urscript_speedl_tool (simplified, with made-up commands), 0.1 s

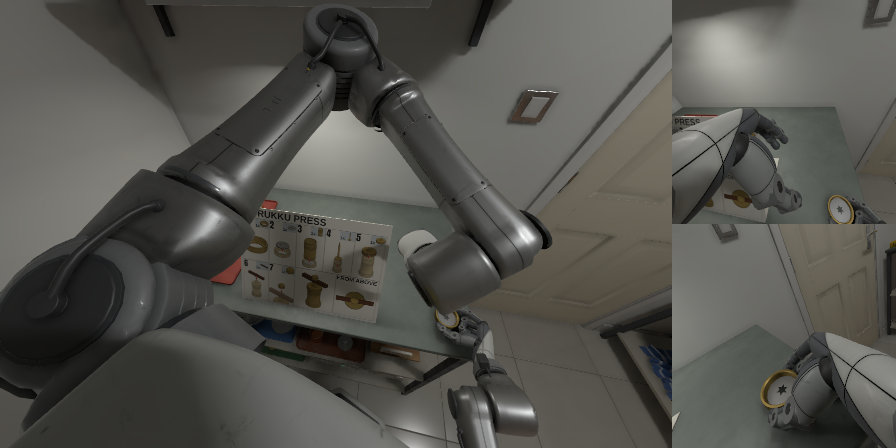R 329 667 246, -46 53 71, 84 1 54, 37, tips 13 14 134, 17 87 136, 7 48 68, -11 46 60. L 203 414 264, 43 90 9, 26 -3 -96, 73, tips 11 -6 134, 26 -96 136, 6 -95 135, -11 -44 71. Base. Head 32 47. Camera 683, 0 73 68, 100 0 0

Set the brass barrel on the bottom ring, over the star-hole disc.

right: speedl(in_tool([0.000, 0.000, 0.000, 0.00, 0.00, 0.00]), a=5)
right: rq_move(199)
right: set_thumb([0.000, 0.000, 0.000])
right: set_index([0.000, 0.000, 0.000])
right: set_middle([0.000, 0.000, 0.000])
right: set_ring([0.000, 0.000, 0.000])
left: speedl(in_tool([-0.073, -0.071, -0.146, 0.28, 0.06, -1.22]), a=5)
left: rq_move(75)
left: set_thumb([0.000, 0.000, 0.000])
left: set_index([0.000, 0.000, 0.000])
left: set_middle([0.000, 0.000, 0.000])
left: set_ring([0.000, 0.000, 0.000])
set_base([0.000, 0.000, 0.00])
set_head([0.00, 0.00])
